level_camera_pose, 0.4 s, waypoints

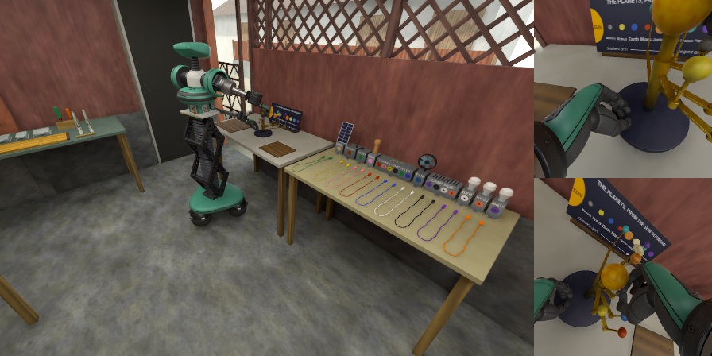R -31 679 2169, 0 100 -1, 81 1 58, 0, tips 17 40 106, 19 51 108, 7 44 72, -10 41 63, -21 39 57. L -108 818 2218, 50 84 -20, -38 0 -93, 6, tips 15 -36 124, 24 -57 125, 6 -57 126, -10 -41 66, -22 -39 60. Base. Camera 1659, -1 53 85, 100 1 0
R492670792500600499581501558000t500500500i500500500m500500500r500500500l500500500 L473705805550584480462500407006t500500500i500500500m500500500r500500500l500500500 B500500500

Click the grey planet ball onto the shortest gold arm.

R492672792499600499581501558000t500502499i501497498m500500498r500501498l500501498 L472708805548585479463498407012t501500501i500500501m500488505
